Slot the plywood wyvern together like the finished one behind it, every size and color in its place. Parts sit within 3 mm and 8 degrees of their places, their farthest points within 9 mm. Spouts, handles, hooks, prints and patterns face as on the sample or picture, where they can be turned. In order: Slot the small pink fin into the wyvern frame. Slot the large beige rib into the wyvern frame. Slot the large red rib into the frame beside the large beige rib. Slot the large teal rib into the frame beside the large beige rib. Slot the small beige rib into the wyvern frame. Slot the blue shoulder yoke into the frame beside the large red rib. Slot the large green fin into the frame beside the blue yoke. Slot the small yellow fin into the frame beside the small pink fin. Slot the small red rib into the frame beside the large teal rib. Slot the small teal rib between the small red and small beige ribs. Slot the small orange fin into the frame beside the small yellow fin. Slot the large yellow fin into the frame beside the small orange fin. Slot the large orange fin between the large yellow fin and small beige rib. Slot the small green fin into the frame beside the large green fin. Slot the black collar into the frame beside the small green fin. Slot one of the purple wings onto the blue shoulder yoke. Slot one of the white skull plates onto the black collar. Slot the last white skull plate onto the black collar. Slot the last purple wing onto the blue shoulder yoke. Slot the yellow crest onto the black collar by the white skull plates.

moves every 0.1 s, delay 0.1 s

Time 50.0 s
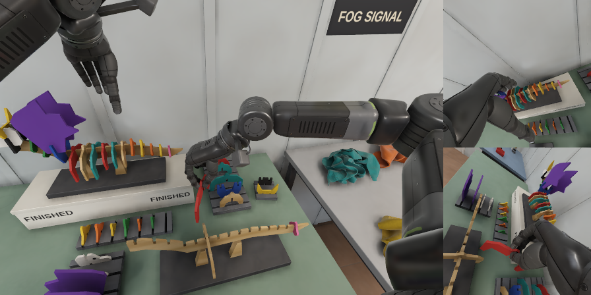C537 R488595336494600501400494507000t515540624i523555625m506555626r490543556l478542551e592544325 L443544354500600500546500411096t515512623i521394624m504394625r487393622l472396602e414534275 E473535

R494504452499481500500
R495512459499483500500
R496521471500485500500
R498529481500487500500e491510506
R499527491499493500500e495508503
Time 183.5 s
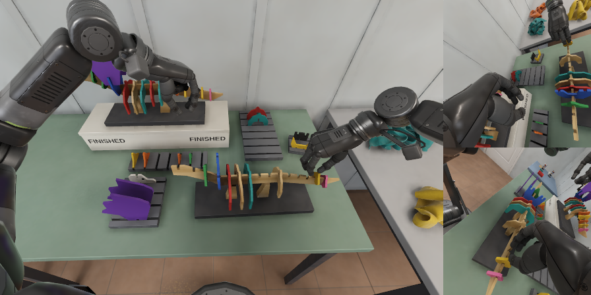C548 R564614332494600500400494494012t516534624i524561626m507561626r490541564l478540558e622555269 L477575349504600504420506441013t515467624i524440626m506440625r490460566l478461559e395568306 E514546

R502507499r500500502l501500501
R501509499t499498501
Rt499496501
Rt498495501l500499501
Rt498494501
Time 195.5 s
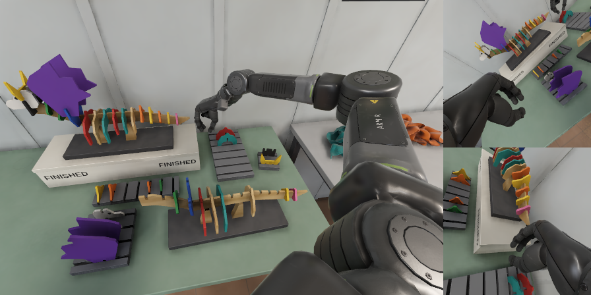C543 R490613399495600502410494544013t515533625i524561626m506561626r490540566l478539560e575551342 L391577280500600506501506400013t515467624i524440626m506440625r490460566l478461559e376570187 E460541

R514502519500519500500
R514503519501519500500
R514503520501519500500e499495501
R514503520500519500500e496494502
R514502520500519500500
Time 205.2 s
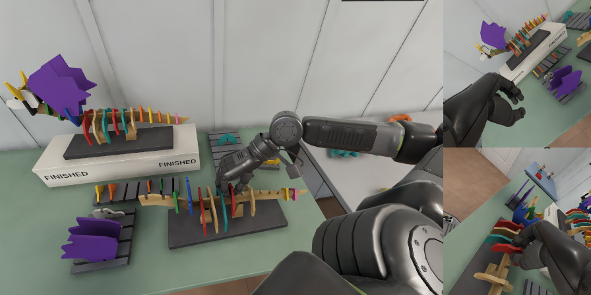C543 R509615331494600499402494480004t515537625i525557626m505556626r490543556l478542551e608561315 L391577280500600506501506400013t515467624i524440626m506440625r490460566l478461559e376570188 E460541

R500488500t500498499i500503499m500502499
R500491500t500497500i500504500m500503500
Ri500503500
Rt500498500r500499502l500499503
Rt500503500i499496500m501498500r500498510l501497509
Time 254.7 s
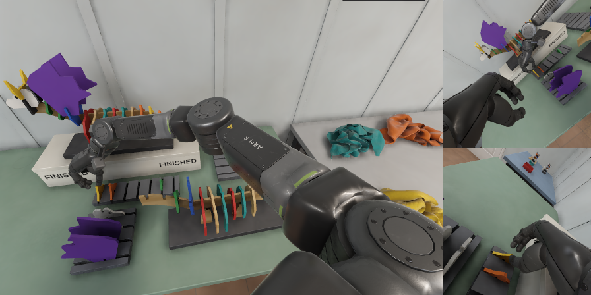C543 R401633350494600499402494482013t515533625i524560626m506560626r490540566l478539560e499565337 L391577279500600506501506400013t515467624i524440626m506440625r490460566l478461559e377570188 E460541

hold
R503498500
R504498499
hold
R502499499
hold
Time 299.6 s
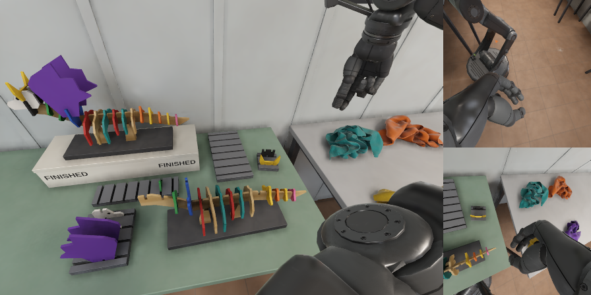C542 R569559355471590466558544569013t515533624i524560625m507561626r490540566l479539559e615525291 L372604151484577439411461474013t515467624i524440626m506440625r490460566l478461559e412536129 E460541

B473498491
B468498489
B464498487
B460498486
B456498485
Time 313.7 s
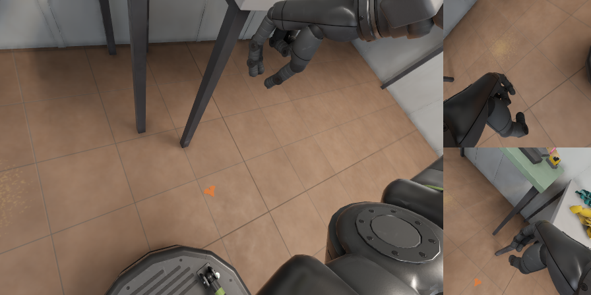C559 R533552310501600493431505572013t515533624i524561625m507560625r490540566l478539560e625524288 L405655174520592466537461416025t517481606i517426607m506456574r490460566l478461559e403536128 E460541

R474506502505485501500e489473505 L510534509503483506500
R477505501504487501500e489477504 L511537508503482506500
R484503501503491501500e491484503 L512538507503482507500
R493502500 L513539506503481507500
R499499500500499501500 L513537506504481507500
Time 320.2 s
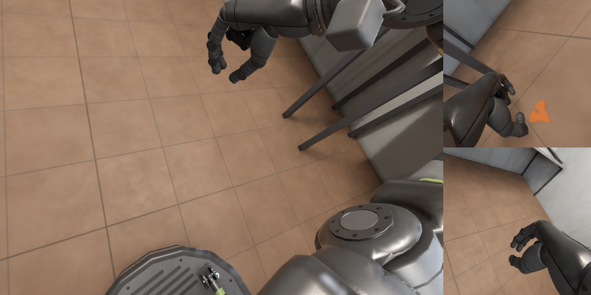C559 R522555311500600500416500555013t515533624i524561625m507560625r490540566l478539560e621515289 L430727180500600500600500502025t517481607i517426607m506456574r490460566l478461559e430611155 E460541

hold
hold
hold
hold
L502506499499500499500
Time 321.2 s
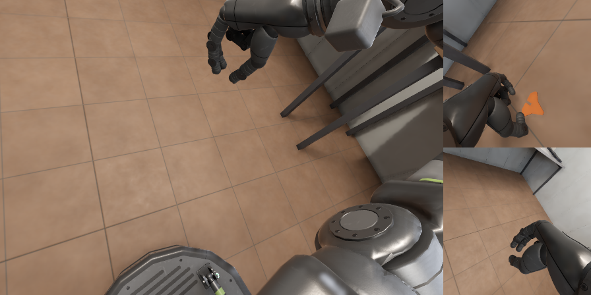C559 R522555311500600500416500555013t515533624i524561625m507560625r490540566l478539560e620514290 L433741177506600494600494500025t517481607i517426607m506456574r490460566l478461559e442618162 E460541

L500519499
L500511500
L500505499
L500501500
hold
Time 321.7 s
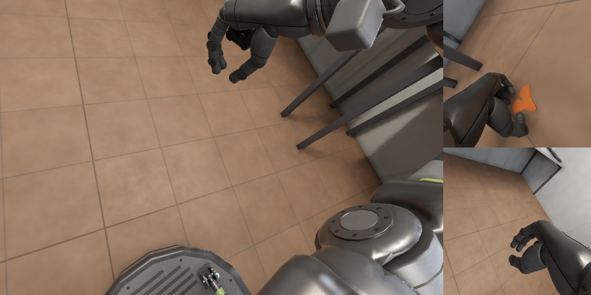C559 R522555311500600500416500555013t515533624i524561625m507560625r490540566l478539560e620514290 L434747177507599492600493499025t517481607i517426607m506456574r490460566l478461559e450621169 E460541

hold
hold
L500500500
L499502499
L500503499
L500503500
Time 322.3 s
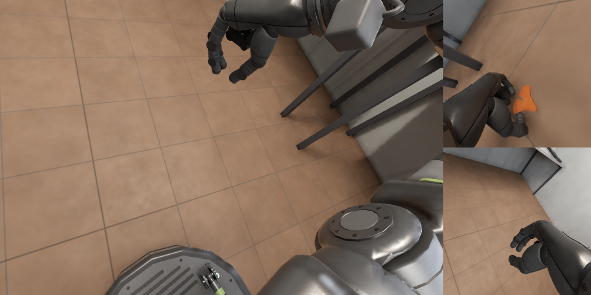C559 R522555311500600500416500555013t515533624i524561625m507560625r490540566l478539560e620515290 L433748177507599492600493499025t517481607i517426607m506456574r490460566l478461559e452622171 E460541

L500502500
L500502501
L500501500
L501501500
L499501499500499500500
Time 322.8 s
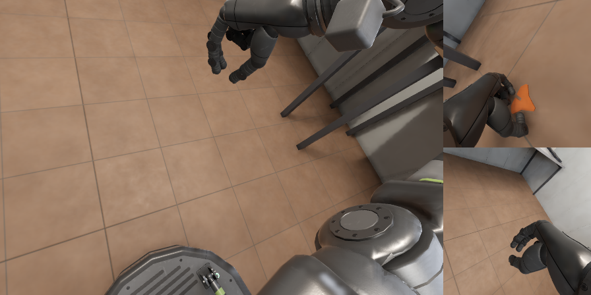C559 R522555311500600500416500555013t515533624i524561625m507560625r490540566l478539560e620515290 L433749177507599492600493499025t517481607i517426607m506456574r490460566l478461559e457623174 E460541

L500500500
hold
Li500499501
hold
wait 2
L501494501t499501500i499499500
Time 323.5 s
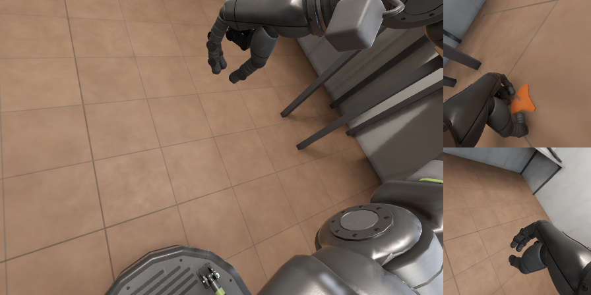C559 R522555311500600500416500555013t515533624i524561625m507560625r490540566l478539560e620515290 L433749177507599492600493500025t517481607i517426607m506456574r490460566l478461559e458623175 E460541

L500487503500502500500t499503500i499496500
L499484506500509501500t498508507i498491507
L501485510500516501500t499512513i499487515
L501487513501519502500t500514516i500488516
L501490514501520502500t501510511
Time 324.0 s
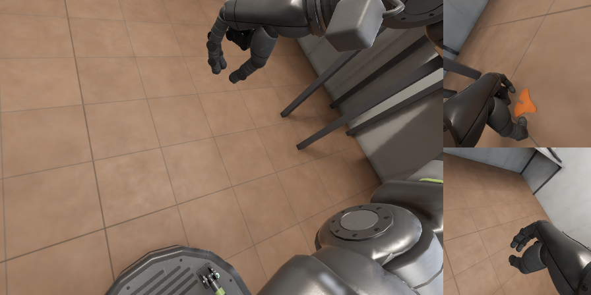C559 R522555311500600500416500555013t515533624i524561625m507560625r490540566l478539560e620515290 L433742181503600491598495481044t515493619i515411622m506456574r490460566l478461559e443619165 E460541

L501492515500520502500t501507506i500496504
L501493516500520502500t502503502
L500495516500519502500
L501496516500519502500t499501500i500499500
L501497516500520502500
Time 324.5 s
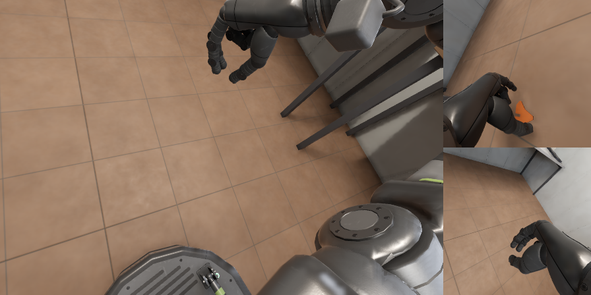C559 R522555311500600500416500555013t515533624i524561625m507560625r490540566l478539560e620515290 L434739189496599490585498448053t517500625i515407626m506456574r490460566l478461559e439617165 E460541

L501497516500520502500
L500498515500518501500t499500500
L501498513500515501500
L500498508500509501500
hold
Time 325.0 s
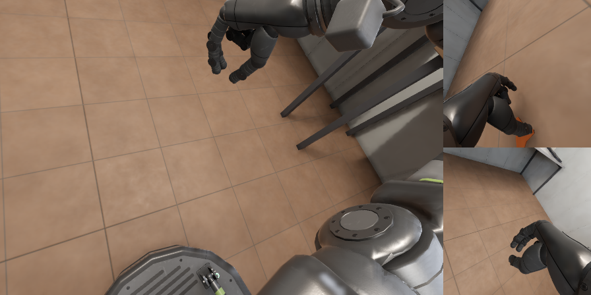C559 R522555311500600500416500555013t515533624i524561625m507560625r490540566l478539560e620514290 L434739196491599492567500425054t515500625i515407625m506456574r490460566l478461559e436617167 E460541

hold
L500500500501500500500
hold
B497502497
L500499500500500500500 B489510488
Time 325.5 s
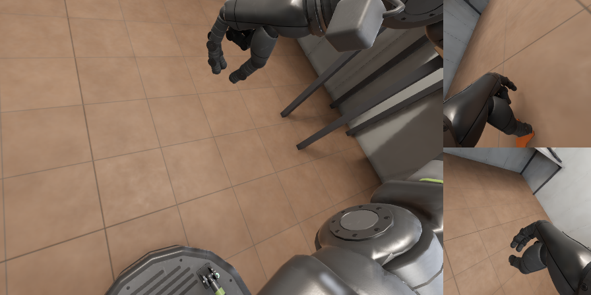C559 R522555311500600499416501555013t515533624i524561625m507560625r490540566l478539560e620514289 L434739196491599492566500425054t515500625i515407625m506456574r490460566l478461559e437617167 E460541

B478521475
B468530464
B461536457
B459538455
B462536457
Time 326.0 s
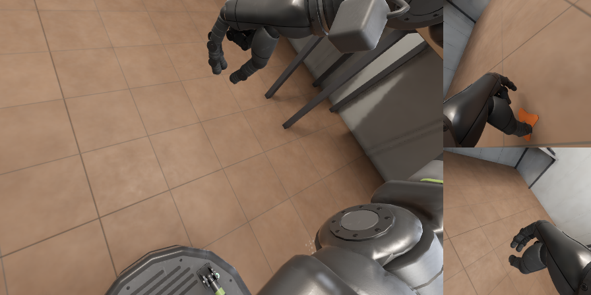C559 R522555311500600500416500555013t515533624i524561625m507560625r490540566l478539560e620514290 L433739197491599492566501425054t515500625i515407625m506456574r490460566l478461559e436617167 E460541

B468530464
B478520474
B489510487
hold
hold
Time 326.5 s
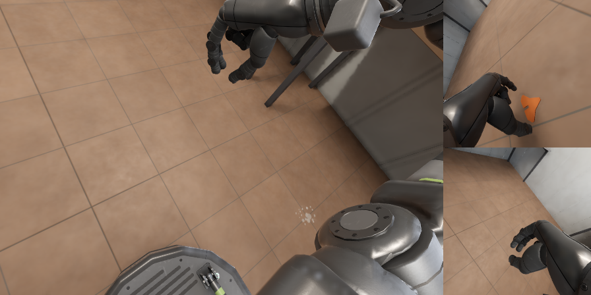C559 R522555312500600500416500555013t515533624i524561625m507560625r490540566l478539560e620515290 L434739197491599492566500425054t515500625i515407625m506456574r490460566l478461559e437617168 E460541

hold
hold
hold
hold
hold
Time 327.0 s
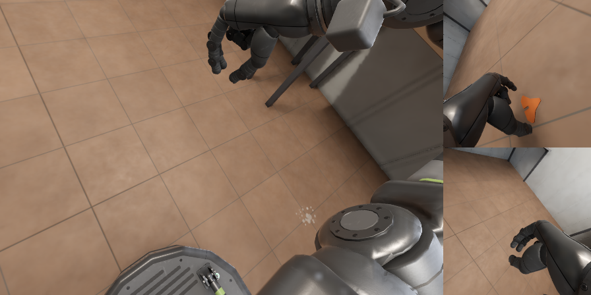C559 R522555311500600500416500555013t515533624i524561625m507560625r490540566l478539560e620515290 L433739197491599492566500425054t515500625i515407625m506456574r490460566l478461559e437617167 E460541

L500507499i500501500
L500514498501500501500t500499500i500503500r500500499
L501515498t500492501i500509501m500500498r500500498l501500499
L500511500t500499500i500502500m501500500r499500500l501500500
Li500498500m500500501
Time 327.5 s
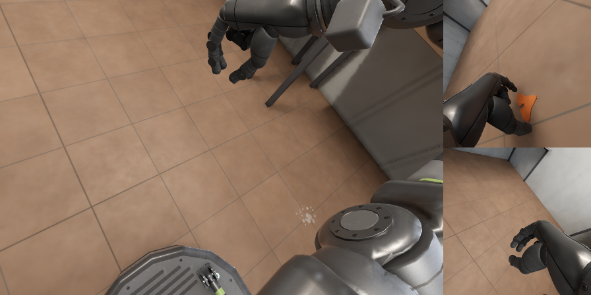C559 R522555311500600500416500555013t515533624i524561625m507560625r490540566l478539560e620515289 L433744196490599493566501425047t515496625i515413626m506456573r490460565l479461559e447621172 E460541

Lm500500501r500500501l500500501
hold
hold
L500500500
L500501500
L500502500500499499500
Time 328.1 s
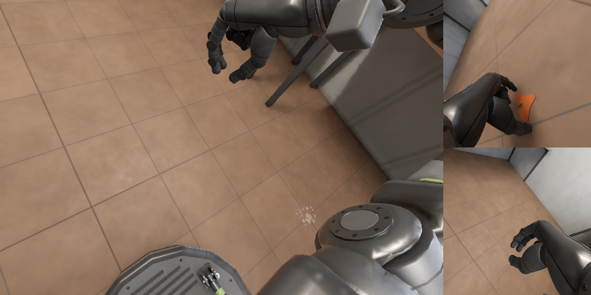C559 R522555311500600500416500555013t515533624i524561625m507560625r490540566l478539560e620515290 L433745196490599493566501425052t515499625i515408626m506456574r490460566l479461560e449621173 E460541

hold
L500501500t500498500i500502500
L500500500t501496498i500504496
hold
L500499500t501494496i500506493
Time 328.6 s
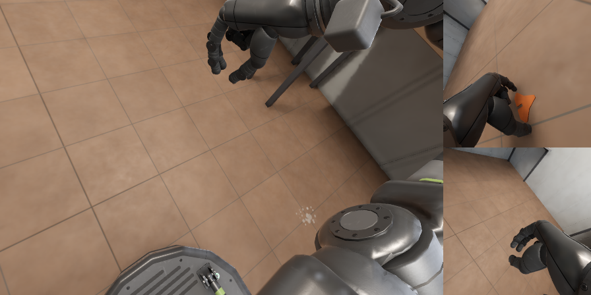C559 R522556311500600500416500555013t515533624i524561625m507560625r490540566l478539560e620514290 L433746196491599492567500426051t514499624i515411624m506456574r490460566l479461560e449621173 E460541

L500498501t501492493i500504492
L500498501i500504493
Lt500496493i500504492
Lt500494491i501505492
Lt500494492i501505494
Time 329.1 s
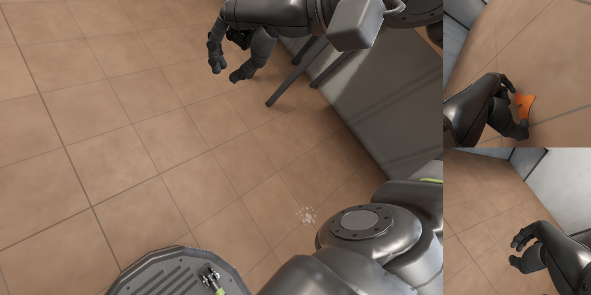C559 R522555311500600500416500555013t515533624i524561625m507560625r490540566l478539560e620515289 L433745196491599493567501426038t515490615i515419612m506456574r490460566l479461560e448621173 E460541

Lt501495494i501505497
Lt501496496i501504499
Lt501495498i501505500
Li500505500
Lt500495500i500505500
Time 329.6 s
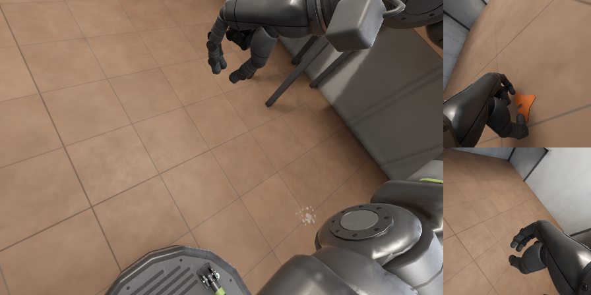C559 R522555311500600500416500555013t515533624i524561625m507560625r490540566l478539560e620515290 L433745196491599493567501426026t516482607i517426608m506456574r490460566l479461560e448621173 E460541

Li500505500
Lt500497500i500505500
Li501505500
Lt501497500i501505500
Lt501497500i501505500
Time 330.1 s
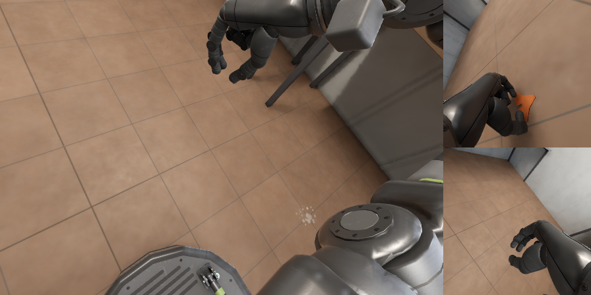C559 R522555311500600500416500555013t515533624i524561625m507560625r490540566l478539560e620515290 L433745196491599493567501426017t516477607i517434608m506456574r490460566l479461560e448621173 E460541

Lt501496500i501505500
Lt500496500i500505500
Lt500496500i500505500
Lt500496500i500505500
Lt500496500i500505500
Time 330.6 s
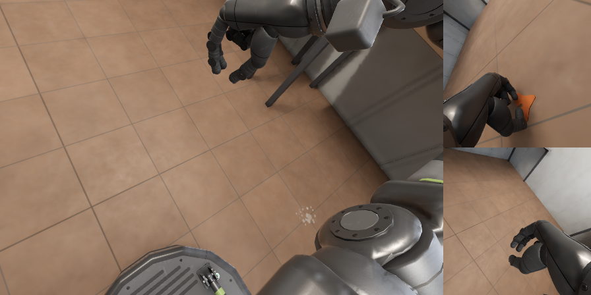C559 R522555311500600500416500555013t515533624i524561625m507560625r490540566l478539560e620515290 L433745196491599493567501426008t517471607i518441608m506456574r490460566l479461560e448621173 E460541

Lt500496500i501505500
Lt500496500i501505500
Lt500496500i500505500
Lt500496499i500503499
Lt500496499
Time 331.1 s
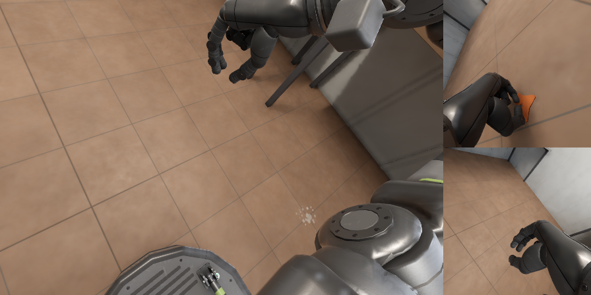C559 R522555311500600500416500555013t515533624i524561625m507560625r490540566l478539560e620515290 L433745196491599493567501426000t517465607i519448608m506456574r490460566l479461560e448621173 E460541

L500500500t500496500
Lt500496500
L500500500t500496500
Lt500495500i500501500
L500501500t500499499i500502499r500500499
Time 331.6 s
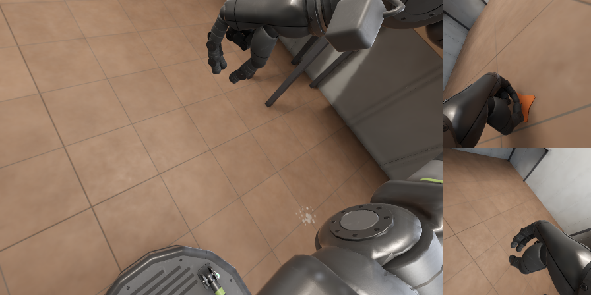C559 R522555311500600500416500555013t515533624i524561625m507560625r490540566l478539560e620515290 L433746196491599493567501426000t517460607i519448608m506456574r490460566l479461560e449621173 E460541

Lt501498498i501503498m500500498r500500498l500500498
Li501504498m500500497r500500497l500500497
L499500499m500500497r500500497
Lm500500497r500500497l500499498
Lm500500497r500499498l500499498
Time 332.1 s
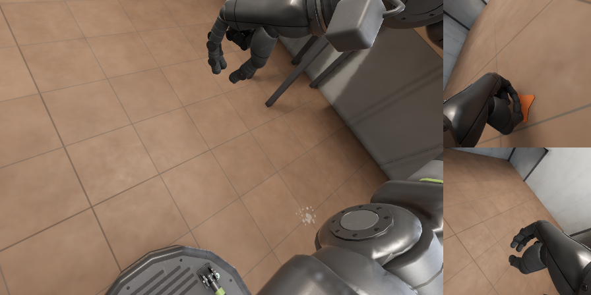C559 R522555311500600500416500555013t515533624i524561625m507560625r490540566l478539560e620515290 L433746196491599493567501426000t518460606i520449607m506456571r490460563l479461557e451622174 E460541

Li500502499
Lr499499499
Lt500498499
L500498500t500500499i500500499
L501494500t500506500i499492500m500500502r500500502l501500501
L500490500t500504500i499493500m500501504r500499503l501501503
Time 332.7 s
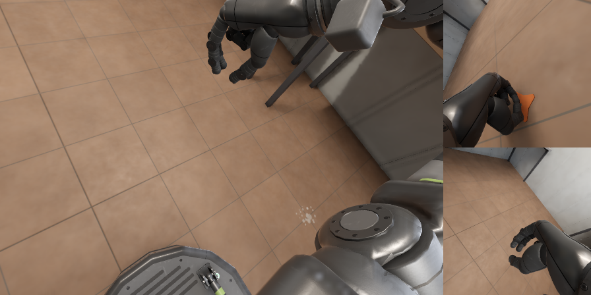C559 R522555311500600500416500555013t515533624i524561625m507560625r490540566l478539560e620515289 L434745196491599493567501426000t517462606i519448607m506456569r490459561l478460555e448621173 E460541

L499489500t500509502i498487501r500499503l501501504
L500492500t499512502i498486501m500500503r500500502l500501503
L500496500t499516500i498483500m500500502r500500502
Lt498515501i497483503m500499502r500501501l500500501
Lt497516508i498484508r500501501
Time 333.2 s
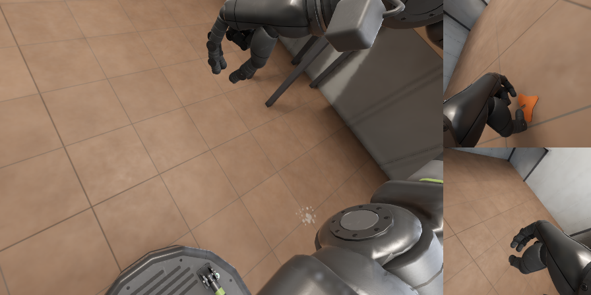C559 R522555311500600500416500555013t515533624i524561625m507560625r490540566l478539560e620515290 L433742196491599493567501426024t516480607i516426609m506457574r490459565l478461559e442619169 E460541

Lt499511508i499490508
Lt499507506
Lt499502502
L501499500
Lt501500500
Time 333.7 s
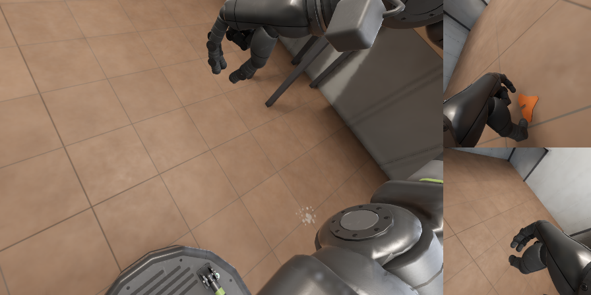C559 R522555311500600500416500555013t515533624i524561625m507560625r490540566l478539560e620515290 L433742196491599493567501426040t514490616i515416616m506456574r490460566l479461560e442619169 E460541

Lt501500500
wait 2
Lt500501501i500499501
Lt501505504i500494505
Lt503512508i499486508
Lt500517507i500484506
Lt497515503i501487502
Lt500509501i501493500
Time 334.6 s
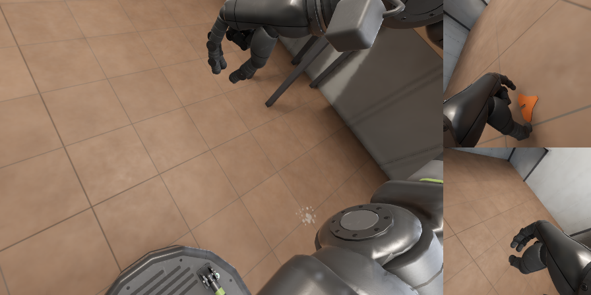C559 R522555311500600500416500555013t515533624i524561625m507560625r490540566l478539560e620515290 L433742196491599493567501426062t516505624i515399624m506456574r490460566l479461560e442619169 E460541

Lt500505499
Li500499500
hold
Lt499494501i500501500
L501500500t500490502i500507502
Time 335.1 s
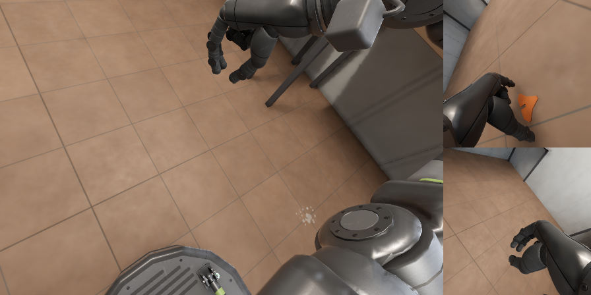C559 R522555311500600500416500555013t515533624i524561625m507560625r490540566l478539560e620515290 L433742196491599493567501426071t515511623i515395624m506456574r490460566l479461560e442619169 E460541

L501501500500501500500t500490501i500511501
L501503499t500493500i500509501
L500504499t500496500i500506500
L500504500t500496500i500504500
L500503500t500499500i500501500
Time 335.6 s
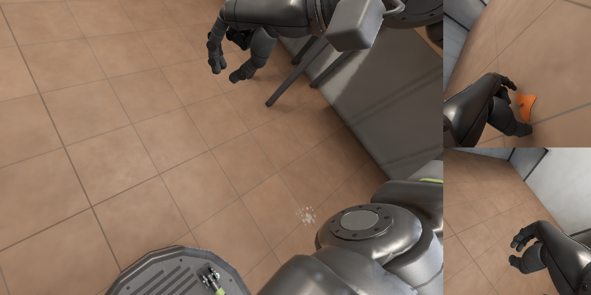C559 R522555311500600500416500555013t515533624i524561625m507560625r490540566l478539560e620515290 L434744196491599493566501425053t515500624i515407625m506456574r490460566l479461560e445620171 E460541

L500502500
L500502500
L500501500
hold
hold
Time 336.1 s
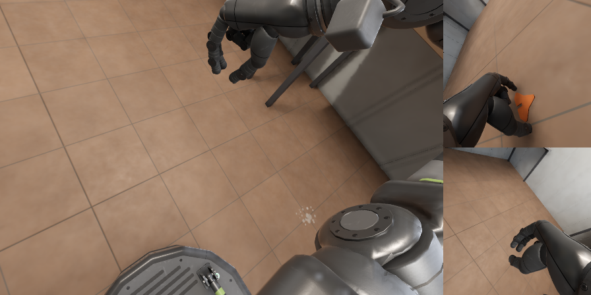C559 R522555311500600500416500555013t515533624i524561625m507560625r490540566l478539560e620514290 L434745196491599493566501425053t515499624i515407625m506456574r490460566l479461560e448621172 E460541

hold
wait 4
L500500501500499501500
hold
L501500500500500500500
L500500500
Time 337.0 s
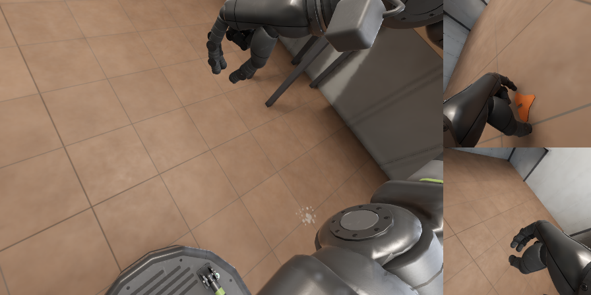C559 R522555311500600500416500555013t515533624i524561625m507560625r490540566l478539560e620515290 L433745196490599492567501426053t515499624i515407625m506456574r490460566l479461560e449621173 E460541

L500501500
L500499500t499501500
hold
hold
hold
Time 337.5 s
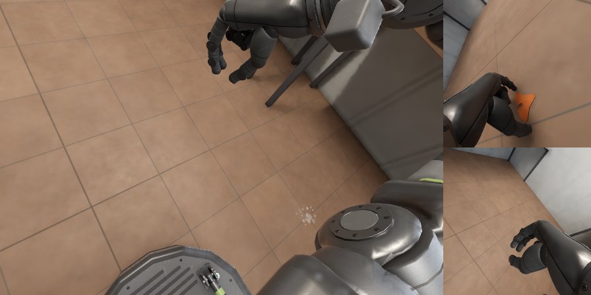C559 R522555311500600500416500555013t515533624i524561625m507560625r490540566l478539560e620515290 L433745196490599492567501426054t515500624i515407625m506456574r490460566l479461560e448621173 E460541

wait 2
L500500501499500499500
Lt501497500i500503500
L499500501499500499500t501494501i500505501m500500499l500500499
Lt500491501i500508501m500500497r500500497l501500497
Lt500499500i500502500m499500500r500500501l501500500
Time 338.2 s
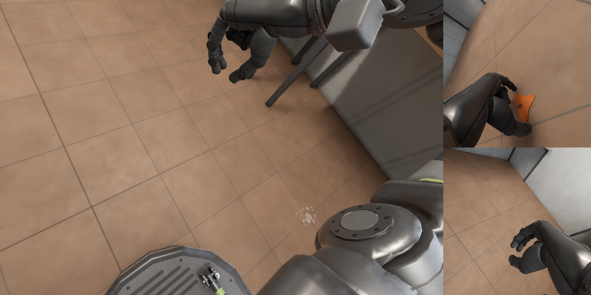C559 R522555311500600500416500555013t515533624i524561625m507560625r490540566l478539560e620515290 L433745197491599491567500426049t515497625i515409626m506456574r490460566l478461559e448621173 E460541

L501501499m500500501r500500501
Li500499500l500500502
Lt500496500i500505500m500500499r500500499l500499500
Lt500492500i500508501m500500497r500500497l500500497
hold
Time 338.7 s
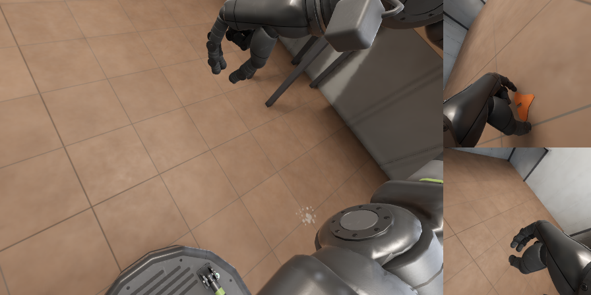C559 R522556311500600500416500555013t515533624i524561625m507560625r490540566l478539560e620514290 L433745197491599491567500426048t515495624i514409625m506456574r490460566l479461559e448621173 E460541

Lt500493500i501509500m500500497r500500497l501500497
Li501508500m500500497r500500497l501499498
Lt500495500i501508500m500500497l501499498
Lt501493500i501508500m500500497r500500497l500500498
Lm500500497l500500498
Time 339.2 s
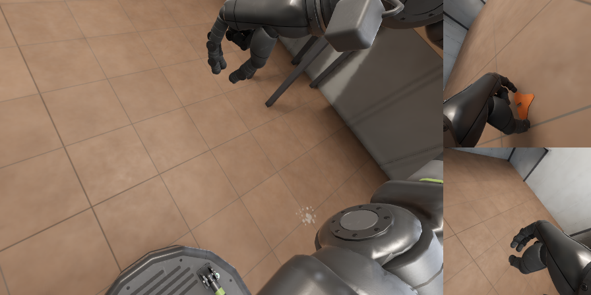C559 R522555311500600500416500555013t515533624i524561625m507560625r490540566l478539560e620514290 L433745197491599491567500426042t515491624i514412625m506456568r490460561l479460555e448621173 E460541

Lm500500497r500499498l500500498
hold
hold
Li501509501m500499499r500499499l500499499
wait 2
L501500498r499499499
L501499498
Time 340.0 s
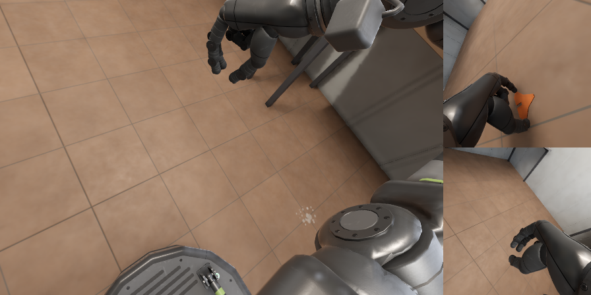C559 R522555311500600500416500555013t515533624i524561625m507560625r490540566l478539560e620514290 L433745197491599491567500426042t515490624i514412626m506455565r490458558l478459552e447621173 E460541

L500498499
L500497499
L500496499
L500496499t500494499i500506499
L499494500
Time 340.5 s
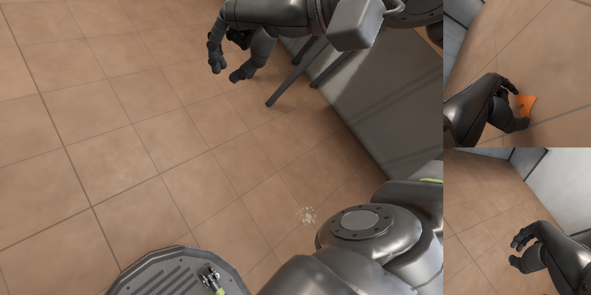C559 R522555311500600500416500555013t515533624i524561625m507560625r490540566l478539560e620514290 L434744196491599491567499426033t515485624i515420626m506455565r490458558l478459552e444620171 E460541

L500493500t500502500i500500499m500501501r500500501l500500501
L500492500t500509501i500493500m500502509r501502508l501502507
L500493500
L500495500r500501506
Lm500499503l500500502
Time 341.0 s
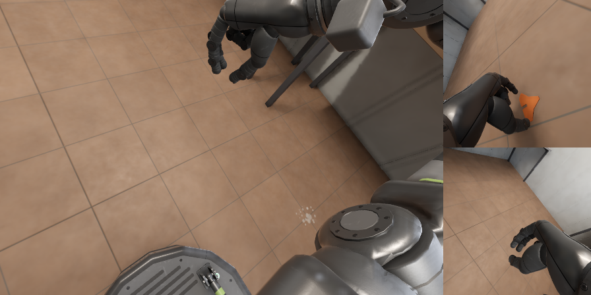C559 R522555311500600500416500555013t515533624i524561625m507560625r490540566l478539560e620515290 L434741196492599491567499426040t515491625i515415625m506457573r490460565l479461559e439618168 E460541

Lr500500501
hold
Lt500501500i500498501
Lt500506500i500492501
Lt500510500i500489500
Lt500513500i500484498
Lt500512499i500489498
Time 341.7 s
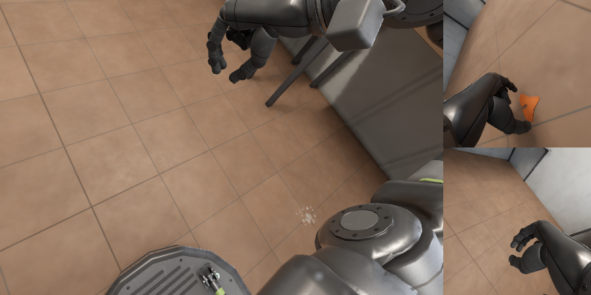C559 R522555311500600500416500555013t515533624i524561625m507560625r490540566l478539560e620515290 L434741196491599491567499426053t515499625i515406626m506456574r490460566l479461559e439618167 E460541

Lt500508499
Lt500507498i500497499
hold
hold
hold
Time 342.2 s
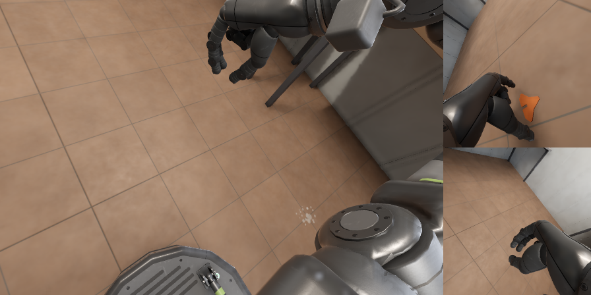C559 R522555311500600500416500555013t515533624i524561625m507560625r490540566l478539560e620515290 L434741196492599491567499426071t515511623i515396624m506456574r490460566l479461559e439618167 E460541

L500499495500494499500t500492502i500508502
L500500491500488499500t500486502i500514502
L499500487500484499500t500485500i500517496
L500500486501482499500t500488496i500512493
L499500486501481498500t500491490i500510485
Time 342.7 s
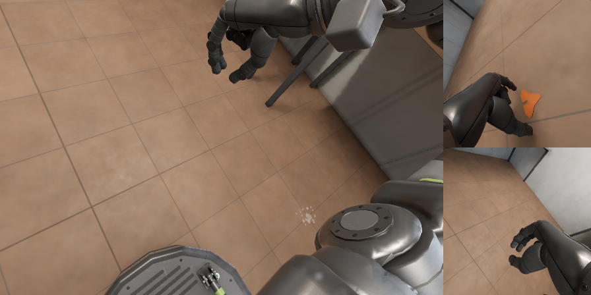C559 R522555311500600500416500555013t515533624i524561625m507560625r490540566l478539560e620515290 L434741192495599490579498438049t515498624i515412623m506456574r490460566l479461559e441618165 E460541

L500501486500481498500t501488483i501510486
L499501486500482499500i502510490
L500500486501482499500t501490491i501503496
L499500486501482498500t500496497i501503499
L499500486500482498500t500496499i500502500
